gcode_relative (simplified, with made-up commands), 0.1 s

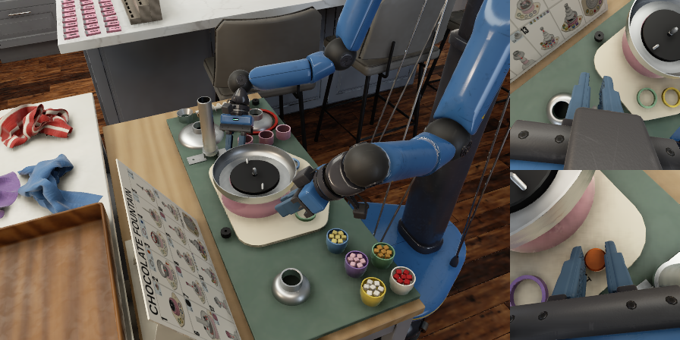R 571 -150 54, 33 56 -76, 87 -50 0, 27. L 582 249 213, 43 -51 -74, -77 -64 0, 16. Base. Camera 845 814 835, -25 -72 -64, -93 36 -3

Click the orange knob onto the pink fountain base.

T1 G91 G1 X-0.1 Y0.1 Z-0.5 A0.0 B0.0 C0.0 S0.0
